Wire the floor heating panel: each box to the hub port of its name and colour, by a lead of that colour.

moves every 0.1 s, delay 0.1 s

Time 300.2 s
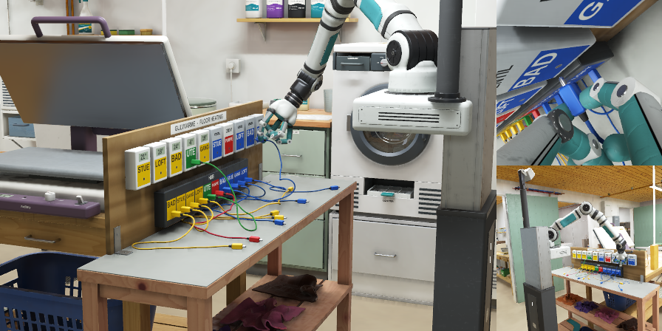C510 R512597897439578487572548449039t500528600i512497643m516522608r484522608l488498643e579474842

hold
hold
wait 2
R500500498
hold
hold
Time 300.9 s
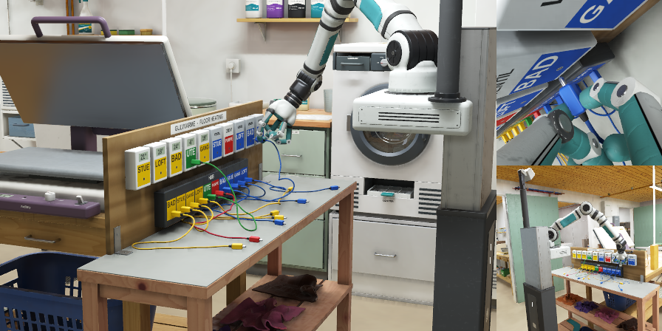C510 R512597897439578487571548449039t500528600i512497643m516522608r484522608l488498643e578474842

R500501499501500500500
R500502499504499499500
R500503499507498498500
R499503499509498497500
R499502499509498497500
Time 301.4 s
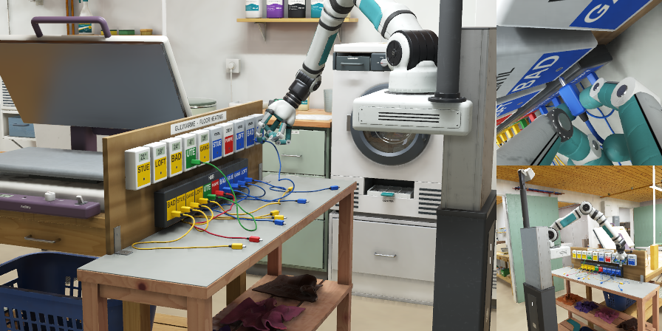C510 R511598897440579490573549452039t500528600i512497643m516522608r484522608l488498643e578473841

R497502499
R496501501502500499500
R495500502
R495499502
R495499502
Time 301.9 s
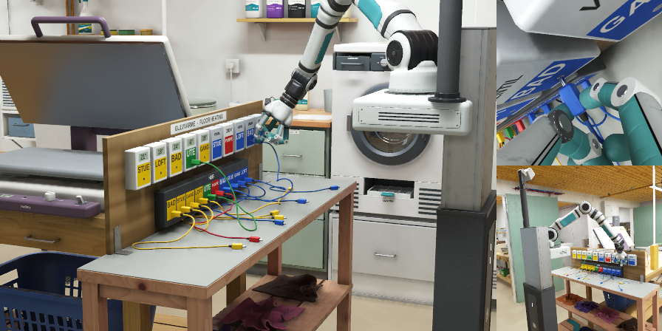C510 R509599898443582496575551457039t500528600i512498643m516522608r484522608l488498643e576472839

R493499502
R492499502
R492498503
hold
hold
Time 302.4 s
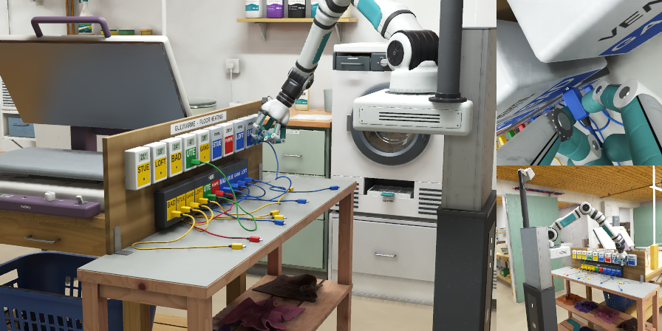C510 R507598899443582496575550457039t500528600i512501642m516522608r484522608l487502642e575473840

hold
R499501499
R500502498
R500502499
hold
